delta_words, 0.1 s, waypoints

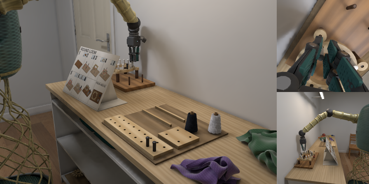R -32 357 1730, 0 100 0, -59 0 -81, 13. Base. Camera 521, 0 33 95, 100 1 0

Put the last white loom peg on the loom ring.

R down 14 tipaway 0 close 6 B500500500
